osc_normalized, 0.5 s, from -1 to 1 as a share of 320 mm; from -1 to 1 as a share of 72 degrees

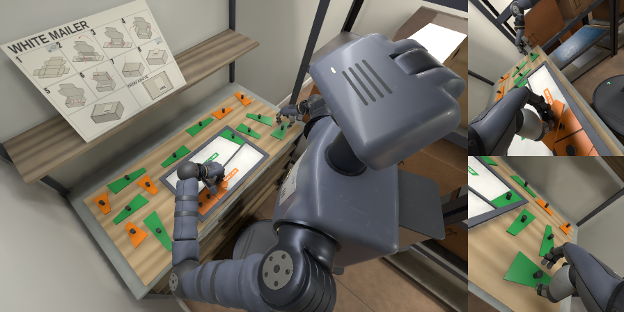R 210 -530 61, -1 0 -100, 97 -26 -1, 36, tips 15 21 124, 24 72 125, 6 73 126, -10 40 66, -22 39 59. L 384 -64 87, 0 0 -100, 33 94 0, 6, tips 15 -34 124, 24 -55 125, 6 -56 125, -10 -42 56, -22 -41 51. Base. Camera 164 291 889, 21 -52 -83, -92 -39 1

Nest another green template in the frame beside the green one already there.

[-0.002, 0.000, -0.007, 0.001, -0.002, -0.006, 0.25, 0.000, 0.000, 0.000, 0.000, 0.000, 0.000, 0.000, 0.000, 0.000, 0.000, 0.000, 0.000, 0.000, 0.000, 0.000, -0.054, -0.174, -0.069, 0.000, -0.004, -0.325, 1.00, -0.003, 0.000, -0.001, 0.000, 0.000, 0.000, 0.000, 0.000, 0.000, -0.001, -0.004, 0.000, 0.000, 0.000, 0.000, 0.000, 0.000, 0.000]
